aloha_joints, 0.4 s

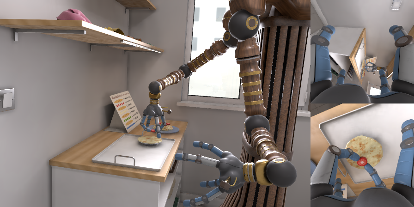R joints 45 62 -114 109 55 -79 45, 531 -114 84, 0 0 -100, 88 47 0, 28, tips 0 -24 162, 134 0 167, 0 23 162, -134 0 167. L joints 25 -14 64 96 88 -107 131, 239 561 143, 92 -31 -25, 39 62 68, 195, tips 0 110 179, 110 0 179, 0 -110 179, -110 0 179. Torso joints 519. Base. Camera 213 1417 512, 20 -97 -16, -98 -21 5
[0.443, -0.251, 1.119, 1.673, 1.530, -1.862, 2.281, 1.00, 0.000, 0.110, 0.179, 0.110, 0.000, 0.179, 0.000, -0.110, 0.179, -0.110, 0.000, 0.179, 0.790, 1.079, -1.994, 1.898, 0.955, -1.374, 0.785, 0.14, 0.000, -0.024, 0.162, 0.134, 0.000, 0.167, 0.000, 0.023, 0.162, -0.134, 0.000, 0.167, 0.519, 0.000, 0.000, 0.000]

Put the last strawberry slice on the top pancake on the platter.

[0.444, -0.252, 1.118, 1.673, 1.529, -1.860, 2.280, 1.00, 0.000, 0.110, 0.179, 0.110, 0.000, 0.179, 0.000, -0.110, 0.179, -0.110, 0.000, 0.179, 0.976, 1.178, -2.072, 1.919, 1.008, -1.277, 0.536, 0.13, 0.000, -0.024, 0.162, 0.134, 0.000, 0.167, 0.000, 0.022, 0.162, -0.134, 0.000, 0.167, 0.519, 0.000, 0.000, 0.000]
